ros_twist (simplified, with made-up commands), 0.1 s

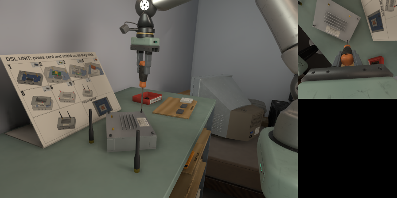R 563 -33 216, 0 0 -100, 92 -38 0, 31. Base. Camera 228 651 322, 39 -88 -28, -91 -42 4

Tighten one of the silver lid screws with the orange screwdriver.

twist: {linear: {x: 0.000, y: 0.000, z: 0.000}, angular: {x: 0.01, y: 0.00, z: -2.20}}
gripper: {position: 0.022}
cmd_vel: {linear: {x: 0.000, y: 0.000}, angular: {z: 0.00}}
